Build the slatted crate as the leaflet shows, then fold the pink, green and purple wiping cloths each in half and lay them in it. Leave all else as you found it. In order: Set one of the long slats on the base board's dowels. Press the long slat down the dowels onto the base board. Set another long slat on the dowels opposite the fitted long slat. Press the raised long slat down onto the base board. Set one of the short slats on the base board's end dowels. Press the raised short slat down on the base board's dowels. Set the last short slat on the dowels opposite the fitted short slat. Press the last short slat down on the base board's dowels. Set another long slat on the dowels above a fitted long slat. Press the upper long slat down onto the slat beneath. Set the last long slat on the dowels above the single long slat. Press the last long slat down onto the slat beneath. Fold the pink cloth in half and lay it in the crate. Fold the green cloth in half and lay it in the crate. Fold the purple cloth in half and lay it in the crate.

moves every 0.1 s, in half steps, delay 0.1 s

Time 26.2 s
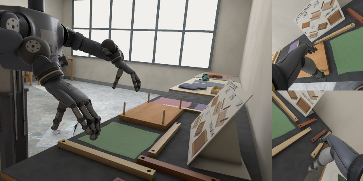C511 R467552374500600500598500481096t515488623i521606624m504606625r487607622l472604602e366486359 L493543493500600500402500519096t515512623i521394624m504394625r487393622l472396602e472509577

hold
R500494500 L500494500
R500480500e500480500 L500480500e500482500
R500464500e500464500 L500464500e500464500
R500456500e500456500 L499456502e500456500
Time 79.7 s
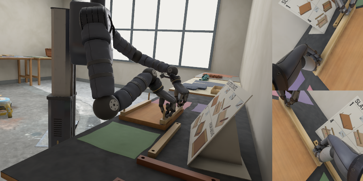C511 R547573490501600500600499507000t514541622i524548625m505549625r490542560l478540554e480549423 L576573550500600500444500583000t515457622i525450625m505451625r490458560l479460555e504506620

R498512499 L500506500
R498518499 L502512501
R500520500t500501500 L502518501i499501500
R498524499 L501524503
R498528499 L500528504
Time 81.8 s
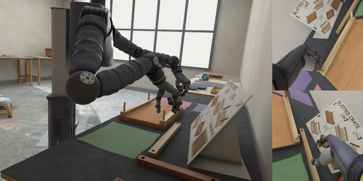C511 R539557450500600500594500534056t515511625i524582626m506582626r490541566l479539559e464518381 L575555549501600500444500583000t514458622i525450626m505451626r490458560l479460555e505498623

R488504424500486500500 L501476498
R490506430500486500500e455416464 L502480501i500501500
R489506427500484500500e436464491 L499484502
R485506421500484500500e428486503 L497484501
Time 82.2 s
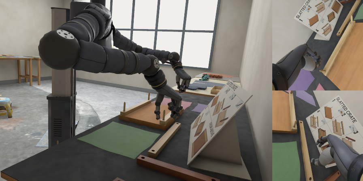C511 R537558436500600500590500543056t515511625i524582626m506582626r490540566l479539559e457501373 L575551549500600500444500583000t514458622i524451625m506450625r490458560l479460555e505497623

R484504409500484500500e431488506 L498486499
R484506394498482499500e427514520 L500490500
R482508384498478499500e435540532 L502494501
R479508385500476500500e454550534
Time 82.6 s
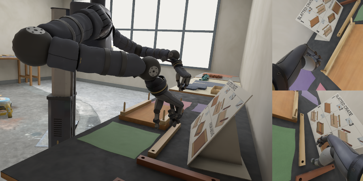C511 R532559411500600500582500557056t515511625i524582626m506582626r490540566l479539559e437503377 L575548549500600500444500583000t514458622i524451625m506450625r490458560l479460555e505496624

R479506385500476500500e480528520
R481506386497474501500e498506504
R481508386497474501500e511496494
R482508384500476500500e523492488
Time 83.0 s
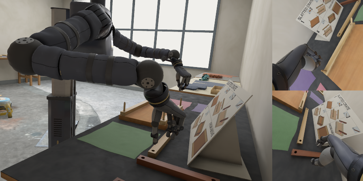C511 R528560389500600500572500569056t515511625i524582626m506582626r490540566l479539559e435507380 L575548549500600500444500583000t514458622i524451625m506450625r490458560l479460555e505496624

R482506384500476500500
R482508384497476501500
R484518394497480501500
R486538415497484501500 L500500500
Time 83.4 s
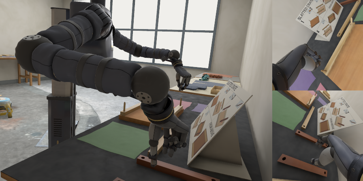C511 R523563361500600501558499582056t515511625i524582626m506582626r490540566l479539559e444504376 L575548549500600500444500583000t514458622i524451625m506450625r490458560l479460555e505496624

R489548442497488501500
R495544473
R499532493e513502499
R499516502
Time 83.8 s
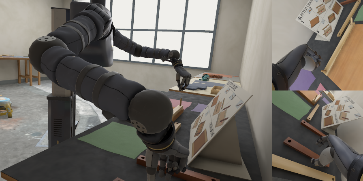C511 R522572353500600500553500585056t515511625i524582626m506582626r490540566l479539559e451505375 L575548549500600500444500583000t514458622i524451625m506450625r490458560l479460555e505496624

hold
hold
hold
R500506500t500504500i500495500m500494500
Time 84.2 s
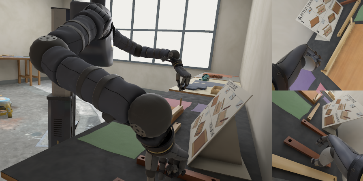C511 R522573354500600500553500585056t515511625i524582626m506582626r490540566l479539559e451505375 L575548549500600500444500583000t514458622i524451625m506450625r490458560l479460555e505496624

R500514500
R500524500t500505500i500495500m500494500
R500532500t500504500i500494500m500494500
R501534498t500504500i500494500m500494500
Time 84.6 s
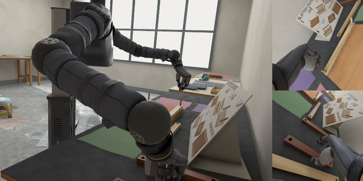C511 R522578354500600500553500585044t515516625i524576626m506575626r490540566l479539559e452507376 L575548549500600500444500583000t514458622i524451625m506450625r490458560l479460555e505496624

R501532498t500504500i500494500m500494500
R500526500t500504500i500494500m500494500
R499518502t500505500i500494500m500494500
R499508502t500505500i500494500m500494500
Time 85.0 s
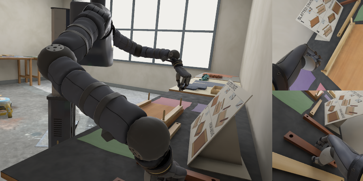C511 R522584353500600500553500585032t515521625i524568626m506567626r490540566l479539559e455510377 L575548549500600500444500583000t514458622i524451625m506450625r490458560l479460555e505496624

R500502500t500506500i500494500m500494500
Rt500506500i500494500m500499500
Rt500501500i500496500m500500499
Rt500508498i499496499m500495498
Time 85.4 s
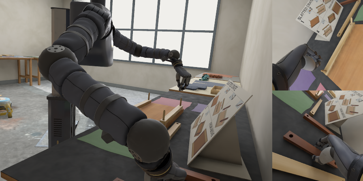C511 R522584354500600500553500585026t515524625i524564626m506565626r490540566l479539559e455510377 L575548549500600500444500583000t514458622i524451625m506450625r490458560l479460555e505496624

R500498500t501516495i498492497m500490496r500500497l501500498
R500488500t502522493i498490496m500488495
R500474500m500490496l501500497
R500454500t502522494i499489497m500489496r500500497l501500497
R499440502t501521494e482468485
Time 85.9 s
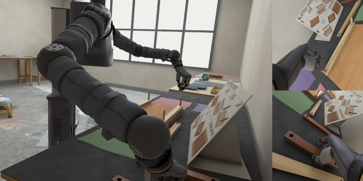C511 R522580353500600500553500585023t516526624i524563625m506563625r490540563l479539557e453507376 L575548549500600500444500583000t514458622i524451625m506450625r490458560l479460555e505496624

R499448502m499489496r500500497l500500498
R500466500r500500497l500500498
R500482500
Rr500501497l500501498
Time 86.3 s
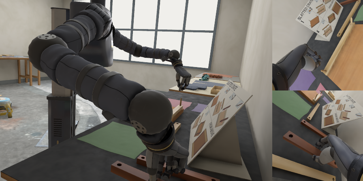C511 R522570353500600500553500585023t515525624i524563626m506563626r491540559l479539554e450503374 L575548549500600500444500583000t514458622i524451625m506450625r490458560l479460555e505496624

R500500500
hold
R499498502t502522494r499501499l500501499
R501484507 L497500503
